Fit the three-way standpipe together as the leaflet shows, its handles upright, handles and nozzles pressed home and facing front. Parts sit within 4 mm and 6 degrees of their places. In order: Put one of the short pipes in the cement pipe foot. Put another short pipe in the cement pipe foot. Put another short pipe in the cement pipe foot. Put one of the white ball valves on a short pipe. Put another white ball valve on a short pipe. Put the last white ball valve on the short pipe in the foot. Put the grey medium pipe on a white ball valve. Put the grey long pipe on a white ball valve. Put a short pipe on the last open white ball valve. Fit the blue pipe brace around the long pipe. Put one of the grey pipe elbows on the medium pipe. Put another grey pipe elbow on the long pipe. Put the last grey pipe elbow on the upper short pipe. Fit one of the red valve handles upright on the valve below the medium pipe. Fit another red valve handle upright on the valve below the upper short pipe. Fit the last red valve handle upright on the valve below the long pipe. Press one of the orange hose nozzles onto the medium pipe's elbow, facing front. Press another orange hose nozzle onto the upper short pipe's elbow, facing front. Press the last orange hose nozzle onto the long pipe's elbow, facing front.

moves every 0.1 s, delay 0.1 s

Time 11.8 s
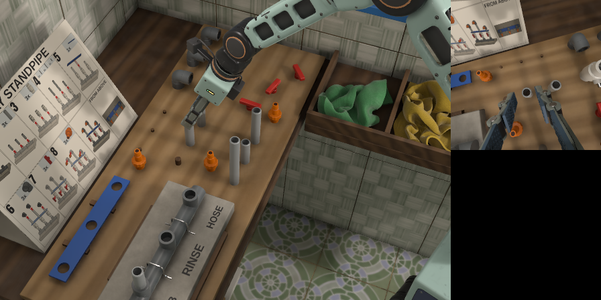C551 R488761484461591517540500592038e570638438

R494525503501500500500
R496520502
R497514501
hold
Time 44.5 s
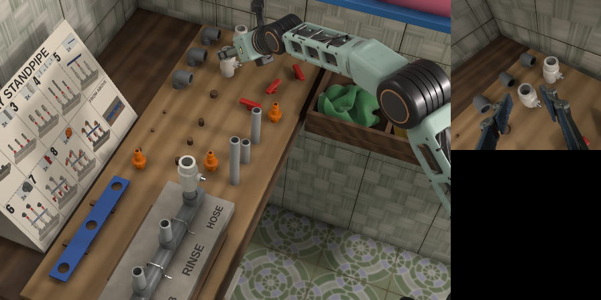C551 R513760539465570562587500550056e582683425

R497510504
R495518507
R495523509
R494522510
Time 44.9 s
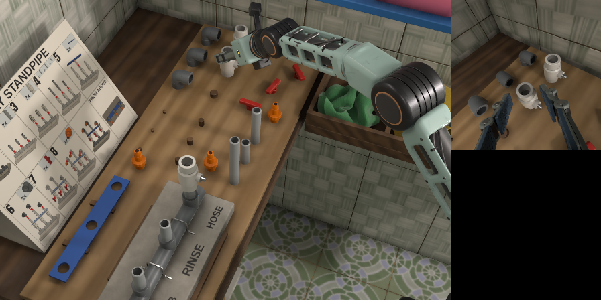C551 R511766541465571562587500550056e581687427

R495518508
R497513505
R499505502
hold
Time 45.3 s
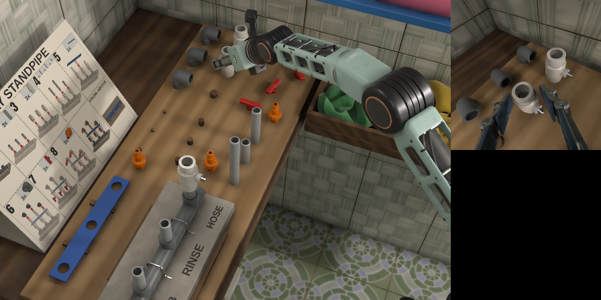C551 R510773544465571562587500550056e579693431

hold
R500500500500499499460
R500500500500499499460
R500500500500500500460
R499500500500500500460
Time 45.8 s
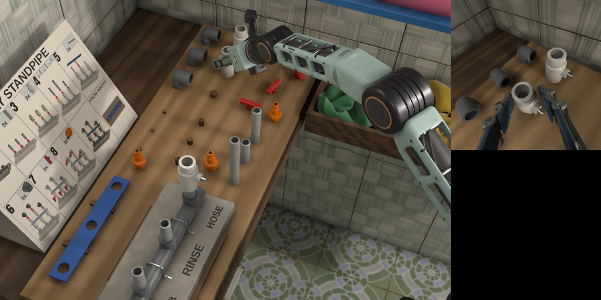C551 R510773544465571561586499550039e579694431

R499500500500500500490
R500500500500500500490
R500500500500500500490
hold
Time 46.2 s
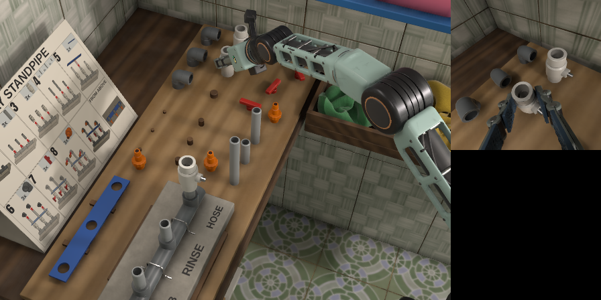C551 R509773544465571561586499550038e579694431

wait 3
R500485499
R499471497
R494463486
R489468473
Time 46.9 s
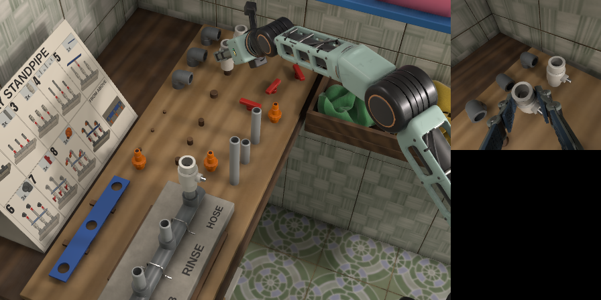C551 R508763542465571561586499551038e579689428

R484473461501500500500
R481479454
R480484453
R480484453500501501500
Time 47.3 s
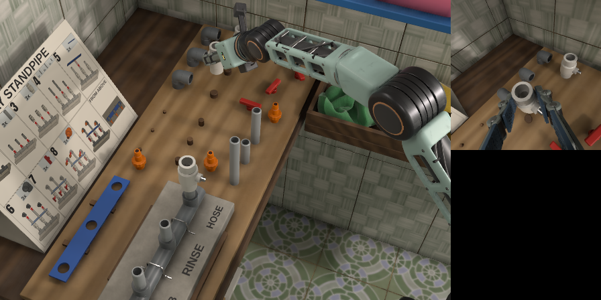C551 R501754526464570562586499551038e577680417

R480483453
R480483452501500500500
R480483452
R480483453
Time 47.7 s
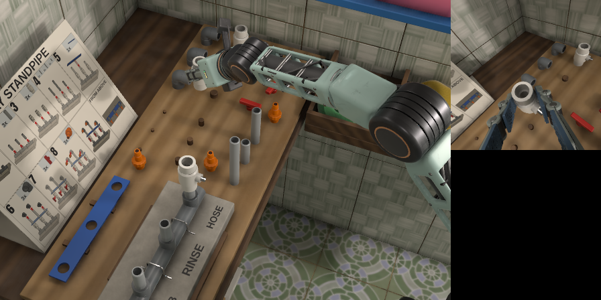C551 R492747505464569563586499550038e573672400

R480483452500500500500
R480483452
R481484452501500500500
R481484451
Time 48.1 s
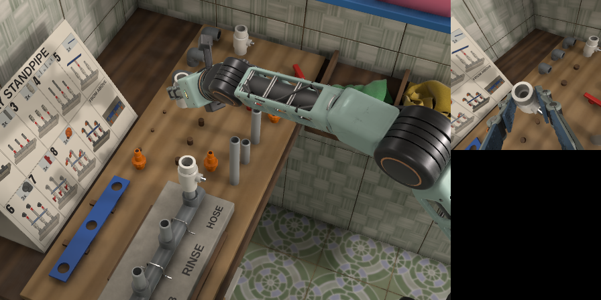C551 R483739485464568563586499550038e572668385

R483484450
R484484452
R485483450
R487484449
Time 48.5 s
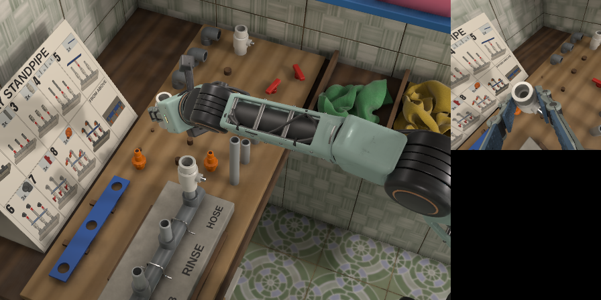C551 R475732463464568564586499550038e572666372

R491484448
R494485449499500500500
R498489447498500499500
R502494447
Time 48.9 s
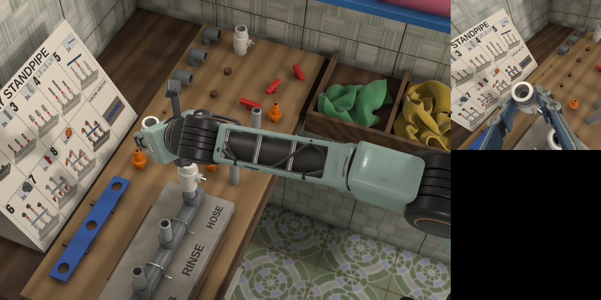C551 R472725438464569563586499550038e577663360

R506501447499500499500
R511508449498500499500
R513515453
R513520459498500499500
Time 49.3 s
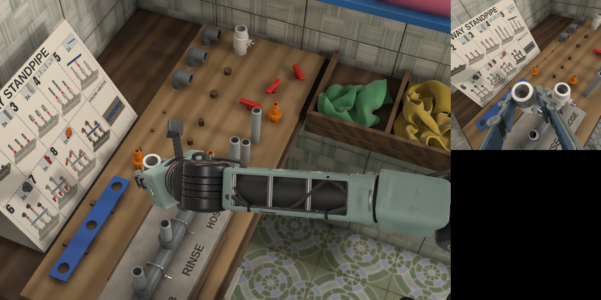C551 R474727418464570562586499550038e582661353

R509522475
R504520490
R501512497
R500504499
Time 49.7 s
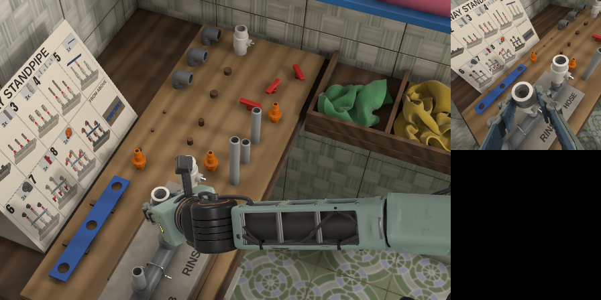C551 R477736409465571561586499550038e585661348

hold
hold
hold
R500503500501500500500
R500507501
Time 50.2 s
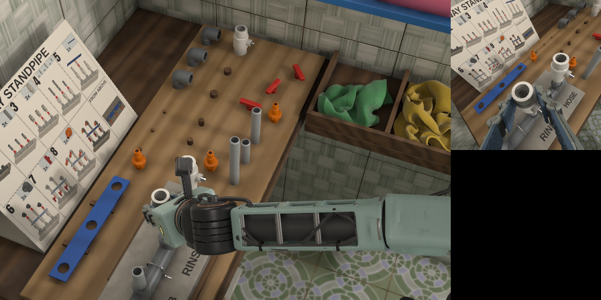C551 R477736408465571561586499550038e584661348

R500509500501500500500
R501509500
R500509500
R499509500
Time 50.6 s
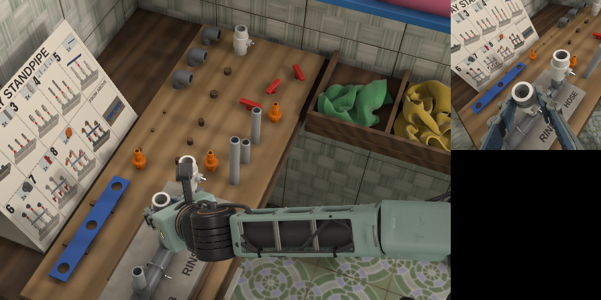C551 R477740409465570562586499550038e583662347

R500510500
R500510500
R500506500
hold
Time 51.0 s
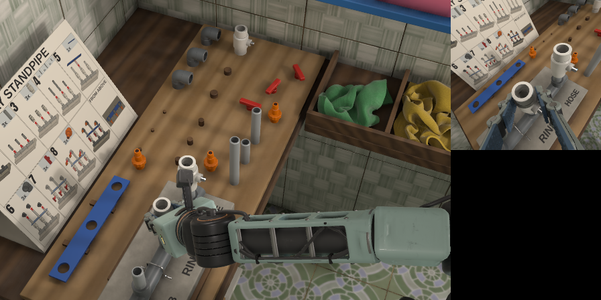C551 R477744409465570562586499550038e582663345

hold
R500501500
R500501500500500500517
hold
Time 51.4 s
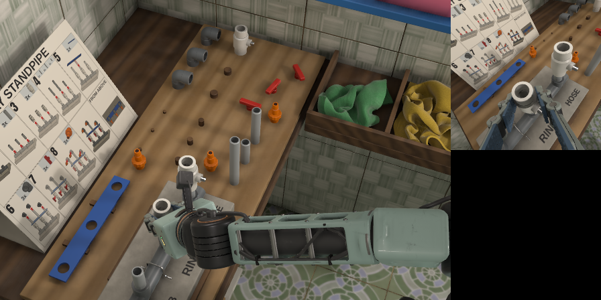C551 R477744409465570562586499550038e581664345

hold
hold
R500497500
R500485500
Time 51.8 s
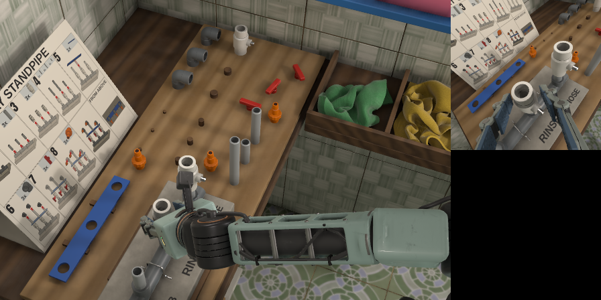C551 R477744409465570562586499550056e582663345

R500470500
R501459503
R502455509
R506463526501500501500
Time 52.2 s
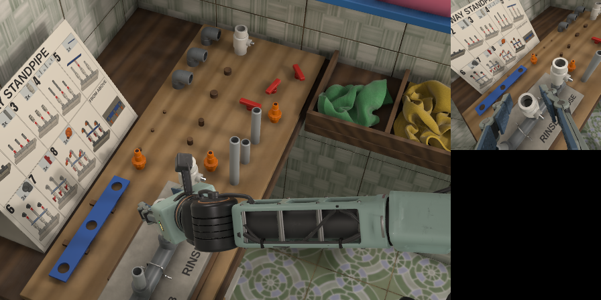C551 R477731409465570562586499551055e585661348

R510477542502500501500
R512491551502500501500
R514500553502500501500
R514506552502500501500
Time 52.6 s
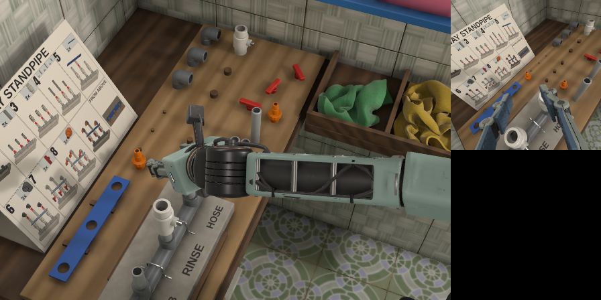C551 R482722427464569563586499551055e589657356

R515510553502500501500
R515511553502500502500
R515512553502500502500
R514512551502499501500
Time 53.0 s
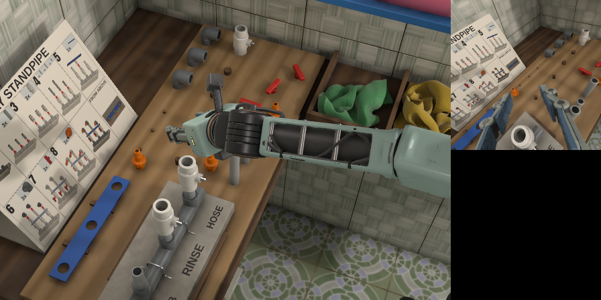C551 R489727450463566565586499551055e589656362

R515513551502500501500
R515513552502500502500
R515514551
R515514551502500501500
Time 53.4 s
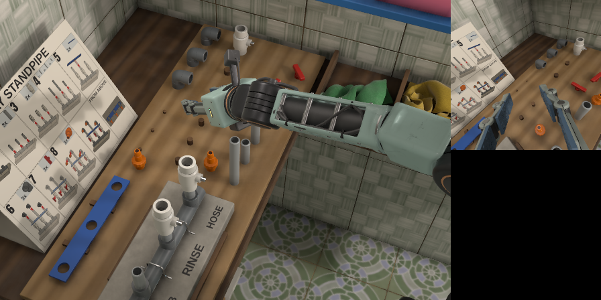C551 R496732473461564566586499551055e586658370

R515514552502500501500
R514515551502500501500
R515514551502500502500
R514515550
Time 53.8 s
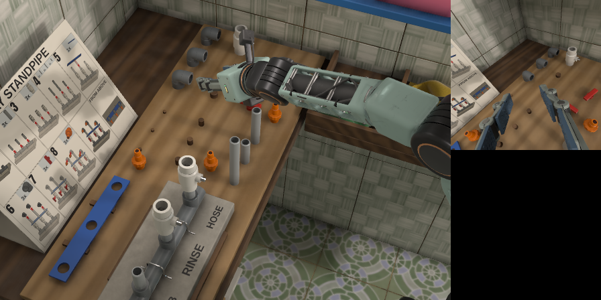C551 R503739495461562568586499551055e583661383

R515515551502499501500
R515516552
R515517550501500501500
R515517550501500501500
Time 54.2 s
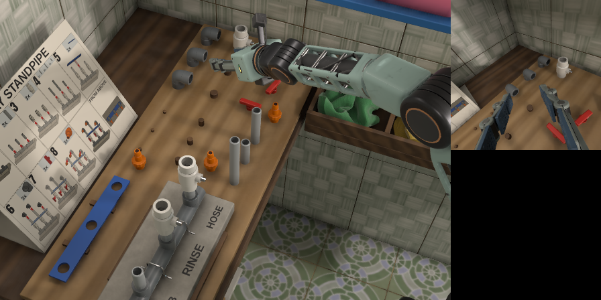C551 R510746517459560569586499552055e584666401

R515518550501500501500
R515519551502500501500
R514519549
R513519547501500501500
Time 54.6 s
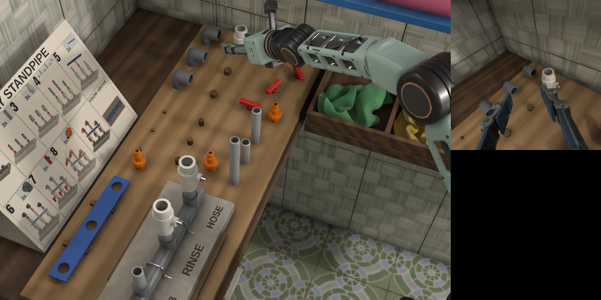C551 R517754539459558570586499551055e588675420

R513517545
R510515535501499501500
R507510524
R503505511
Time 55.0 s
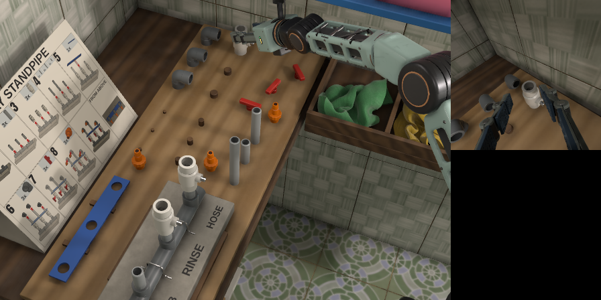C551 R522761556458557570586499552055e594688436

R500501503
hold
hold
R497510504500501500500
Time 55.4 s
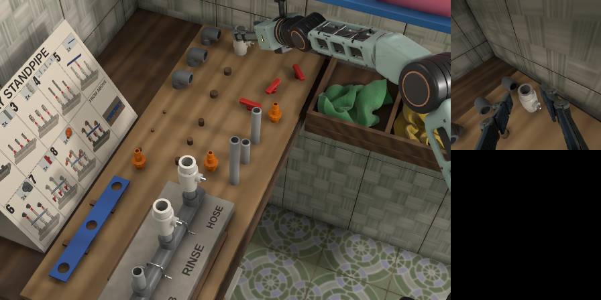C551 R523761558458557570585499552055e595691439

R494519508
R492524511500501500500
R492521511
R494517509
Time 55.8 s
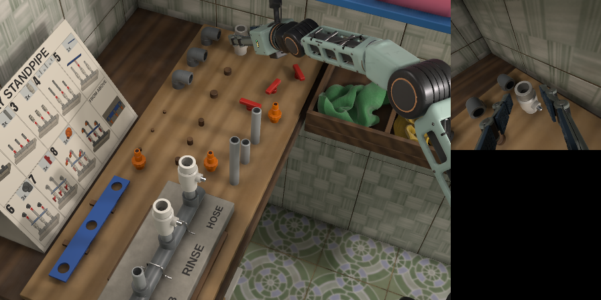C551 R520769562459557571586499551055e592697441

R496512506
R498505503
R499502501
hold
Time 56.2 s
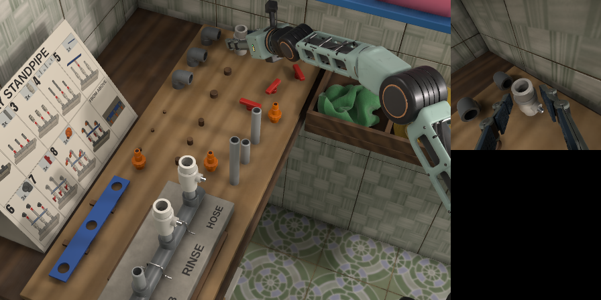C551 R519773564459557571586499551055e590703444

R500500500500500500460
R500500500500500500460
R500500500500500500460
R500499500500500500460
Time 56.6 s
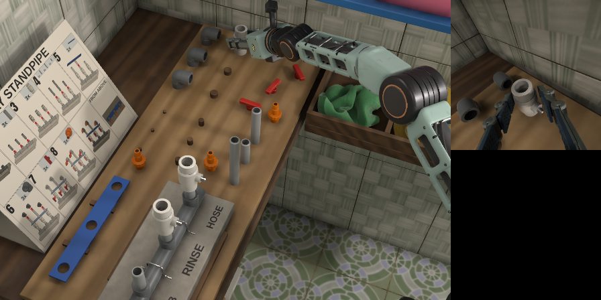C551 R519773564459557571586499551043e590703444

R500500500500500500490
R500500500500500500490
R500500500500500500490
hold
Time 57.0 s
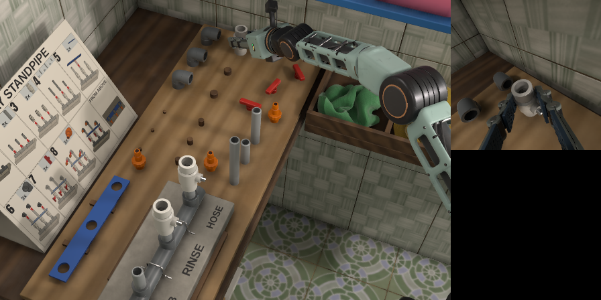C551 R519773564459557571586499551038e590703444

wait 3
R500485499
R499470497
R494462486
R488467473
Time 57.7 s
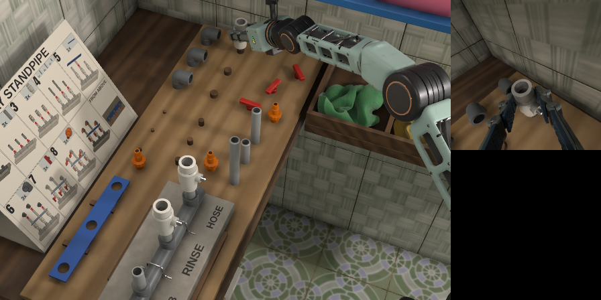C551 R519765563459557571586499551038e591700443

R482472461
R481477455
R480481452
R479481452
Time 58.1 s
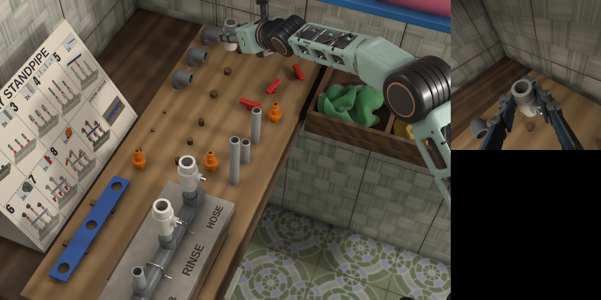C551 R511754546458557571586499551038e586685430

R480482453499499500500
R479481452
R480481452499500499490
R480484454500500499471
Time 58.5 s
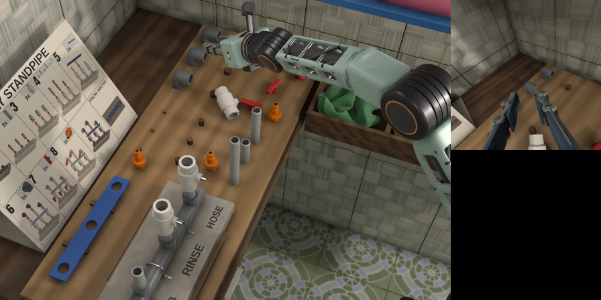C551 R501745526457557571586500552029e580674412

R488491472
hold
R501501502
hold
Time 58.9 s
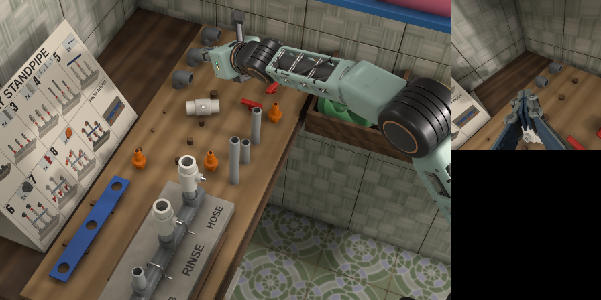C551 R497742516458557571586499551000e576670401

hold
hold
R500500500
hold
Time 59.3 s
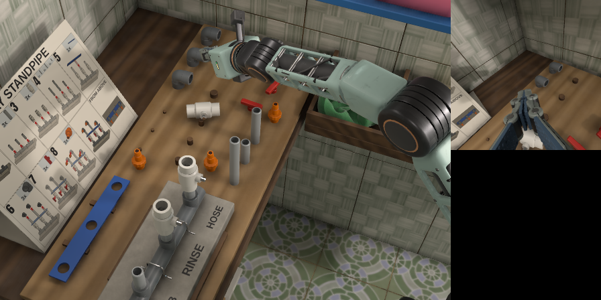C551 R497742516458557571586499552000e576670401

hold
R501501497496503502540
R502501494492506504540
R503501491489508506540
